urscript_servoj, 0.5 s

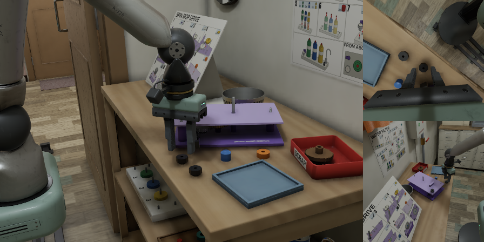R joints 49 11 27 121 -6 50 -60, 405 -163 842, 0 0 -100, -67 74 0, 38. Torso joints 354. Base. Camera 128 -935 1214, 32 88 -35, 93 -36 -5
servoj([0.8481, 0.1944, 0.4705, 2.1073, -0.1129, 0.8677, -1.0524])
rq_move(167)
set_torso([0.354])
set_base([0.000, 0.000, 0.0000])

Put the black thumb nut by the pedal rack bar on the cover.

servoj([0.8335, 0.2319, 0.4622, 2.1332, -0.1418, 0.8081, -1.0387])
